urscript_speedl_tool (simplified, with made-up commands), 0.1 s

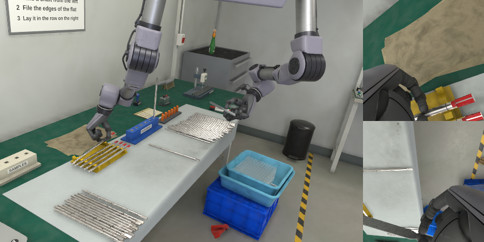R 222 400 1147, -89 -3 -46, 9 97 -24, 0, tips 15 35 109, 21 54 110, 5 45 62, -12 43 56, -28 40 51. L -266 603 1151, 37 91 -17, 91 -40 -14, 0, tips 15 -38 108, 22 -55 109, 5 -44 66, -11 -40 59, -27 -38 54. Base. Camera 646, 4 38 93, 99 -11 0

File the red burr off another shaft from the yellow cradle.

right: speedl(in_tool([0.000, 0.000, 0.000, 0.00, 0.00, 0.00]), a=5)
right: rq_move(254)
right: set_thumb([0.000, 0.000, 0.000])
right: set_index([0.000, 0.000, 0.000])
right: set_middle([0.000, 0.000, 0.000])
right: set_ring([0.000, 0.000, 0.000])
right: set_little([0.000, 0.000, 0.000])
left: speedl(in_tool([0.053, 0.170, -0.129, -0.34, 0.35, 0.43]), a=5)
left: rq_move(255)
left: set_thumb([0.002, -0.016, -0.003])
left: set_index([0.000, 0.019, -0.008])
left: set_middle([0.000, 0.000, 0.000])
left: set_ring([0.000, 0.000, 0.000])
left: set_little([0.000, 0.000, 0.000])
set_base([0.000, 0.000, 0.00])
